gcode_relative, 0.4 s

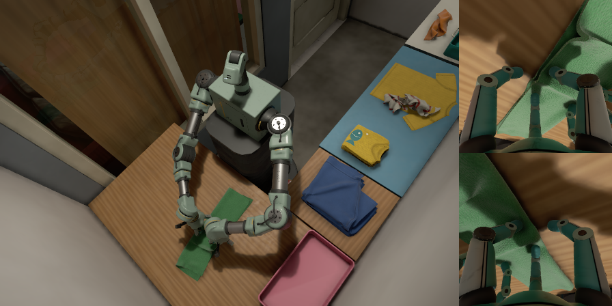R 551 108 799, -1 3 -100, -81 -58 -1, 51, tips 0 -33 147, 27 16 147, -31 19 147. L 527 240 799, 0 -3 -100, 92 -39 1, 54, tips 0 34 147, 28 -16 147, -33 -20 146. Base. Camera 542 605 2204, -24 -41 -88, -67 73 -16

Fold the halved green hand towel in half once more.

T1 G91 G1 X0.4 Y1.8 Z-0.2 A0.7 B0.0 C0.0 S37.1
T1 M100 (thumb) 0.0 5.1 0.0
T1 M100 (index) -6.0 -3.4 0.0
T1 M100 (middle) 3.3 -1.2 0.0
T2 G91 G1 X1.0 Y-1.7 Z-0.2 A-1.4 B-0.3 C-0.1 S45.1
T2 M100 (thumb) 0.0 -4.9 0.0
T2 M100 (index) -4.9 2.9 0.0
